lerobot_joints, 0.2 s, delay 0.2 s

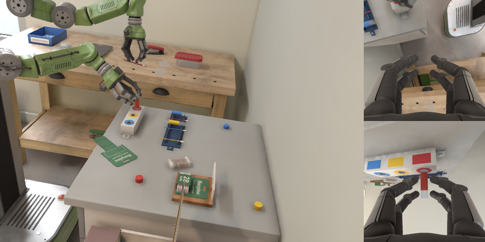R joints -45 -14 43 68 111 78 131, 551 35 85, 81 -14 -57, 18 98 0, 23, tips 18 -19 146, 18 19 146, -18 20 146, -18 -20 147. L joints 12 -20 86 48 131 145 101, 496 245 176, 8 -14 -99, -97 22 -11, 25, tips 18 21 147, 18 -20 147, -18 -20 147, -18 20 147. Torso joints 838. Base. Camera 831 -1124 679, -5 87 -50, 99 13 11
{"right_j1.pos": -45.1, "right_j2.pos": -14.4, "right_j3.pos": 43.1, "right_j4.pos": 67.6, "right_j5.pos": 110.5, "right_j6.pos": 78.1, "right_j7.pos": 131.0, "right_grip.pos": 18, "right_thumb_x.pos": 18.5, "right_thumb_y.pos": -19.3, "right_thumb_z.pos": 146.4, "right_index_x.pos": 18.4, "right_index_y.pos": 19.3, "right_index_z.pos": 146.4, "right_middle_x.pos": -18.4, "right_middle_y.pos": 19.7, "right_middle_z.pos": 146.3, "right_ring_x.pos": -18.4, "right_ring_y.pos": -19.7, "right_ring_z.pos": 146.5, "left_j1.pos": 11.6, "left_j2.pos": -20.2, "left_j3.pos": 86.4, "left_j4.pos": 48.4, "left_j5.pos": 131.3, "left_j6.pos": 145.3, "left_j7.pos": 100.6, "left_grip.pos": 20, "left_thumb_x.pos": 18.4, "left_thumb_y.pos": 20.7, "left_thumb_z.pos": 146.6, "left_index_x.pos": 18.4, "left_index_y.pos": -20.3, "left_index_z.pos": 146.9, "left_middle_x.pos": -18.4, "left_middle_y.pos": -20.3, "left_middle_z.pos": 146.9, "left_ring_x.pos": -18.4, "left_ring_y.pos": 20.2, "left_ring_z.pos": 146.9, "t1.pos": 838.4, "forward.pos": 0.0, "left.pos": 0.0, "turn_left.pos": 0.0}

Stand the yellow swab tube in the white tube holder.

{"right_j1.pos": -44.6, "right_j2.pos": -15.1, "right_j3.pos": 45.8, "right_j4.pos": 68.8, "right_j5.pos": 110.7, "right_j6.pos": 80.8, "right_j7.pos": 125.9, "right_grip.pos": 22, "right_thumb_x.pos": 18.5, "right_thumb_y.pos": -22.3, "right_thumb_z.pos": 146.4, "right_index_x.pos": 18.4, "right_index_y.pos": 22.3, "right_index_z.pos": 146.4, "right_middle_x.pos": -18.4, "right_middle_y.pos": 21.7, "right_middle_z.pos": 146.3, "right_ring_x.pos": -18.4, "right_ring_y.pos": -21.7, "right_ring_z.pos": 146.5, "left_j1.pos": 11.6, "left_j2.pos": -20.2, "left_j3.pos": 86.4, "left_j4.pos": 48.4, "left_j5.pos": 131.3, "left_j6.pos": 145.3, "left_j7.pos": 100.6, "left_grip.pos": 20, "left_thumb_x.pos": 18.4, "left_thumb_y.pos": 20.6, "left_thumb_z.pos": 146.7, "left_index_x.pos": 18.4, "left_index_y.pos": -20.7, "left_index_z.pos": 147.0, "left_middle_x.pos": -18.4, "left_middle_y.pos": -20.7, "left_middle_z.pos": 147.0, "left_ring_x.pos": -18.4, "left_ring_y.pos": 20.6, "left_ring_z.pos": 147.0, "t1.pos": 838.4, "forward.pos": 0.0, "left.pos": 0.0, "turn_left.pos": 0.0}
